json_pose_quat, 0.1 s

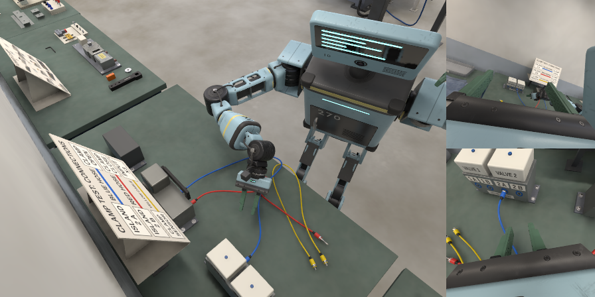R 621 -146 110, 65 13 -75, 20 -98 1, 31. L 283 262 523, 93 -37 -7, -36 -92 17, 110. Base. Camera 1072 82 1025, -53 -37 -76, -53 85 -4
{"right": {"position": [0.621, -0.146, 0.110], "rotation": [0.030, -0.930, -0.097, -0.354], "gripper": 0.031}, "left": {"position": [0.283, 0.262, 0.523], "rotation": [0.186, 0.727, -0.078, 0.656], "gripper": 0.110}, "base": [0.000, 0.000, 0.000]}

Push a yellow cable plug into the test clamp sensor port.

{"right": {"position": [0.614, -0.087, 0.107], "rotation": [0.056, -0.919, -0.161, -0.355]}, "left": {"position": [0.284, 0.262, 0.523]}}
